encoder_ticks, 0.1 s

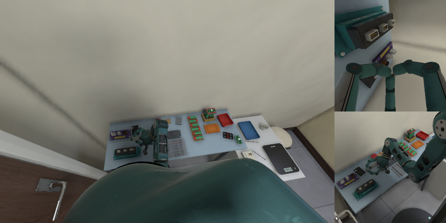R joints 34 7 94 31 -111 -54, 465 -40 95, 63 64 -44, 60 -3 80, 7, tips 0 -7 135, 12 7 136, -12 7 137. Torso joints 720. Base. Head -35 55. Camera 89 -41 824, 47 -33 -82, -57 -82 0
2434,2127,3113,2398,786,1433,7,0,-7,135,12,7,136,-12,7,137,720,0,0,2048,1650,2674

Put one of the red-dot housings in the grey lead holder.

2470,2110,3099,2477,790,1478,0,0,-7,135,9,5,134,-9,5,135,720,0,0,2048,1651,2674
